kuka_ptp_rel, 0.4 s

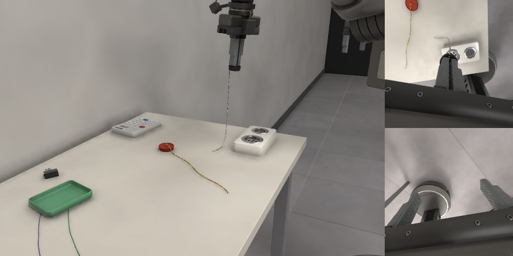R joints 115 42 -115 86 -84 19 131, 564 -386 189, 0 0 -100, 0 -100 0, 110. L joints -14 127 22 134 -68 23 157, 360 434 248, 5 7 -100, 9 -99 -7, 3. Torso joints 685. Base. Camera -415 1050 421, 80 -49 -35, -53 -85 -1

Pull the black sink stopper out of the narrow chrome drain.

R: PTP_REL {A1 0.05, A2 -0.02, A3 0.03, A4 0.07, A5 -0.05, A6 0.01, A7 0.07}
L: PTP_REL {A1 13.10, A2 2.59, A3 -17.29, A4 -11.63, A5 -1.31, A6 3.23, A7 -16.79}
L: GRIP(0.5)
